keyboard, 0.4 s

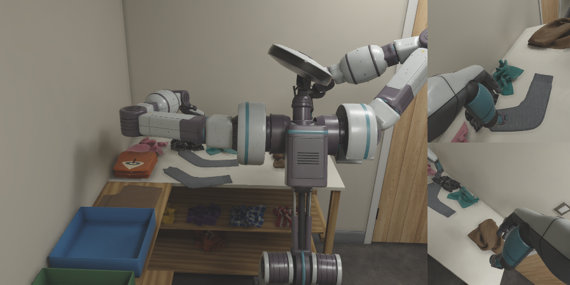R 448 669 1808, 0 100 1, -9 -1 100, 55, tips 22 21 153, 30 96 154, 6 96 154. L -95 836 2035, 0 100 -1, -57 -1 -82, 55, tips 22 -21 153, 30 -96 154, 6 -96 154. Base. Camera 1815, 0 41 91, 100 0 0

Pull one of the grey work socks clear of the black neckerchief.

R> x1 L> a40 f50 w46 e8 x1
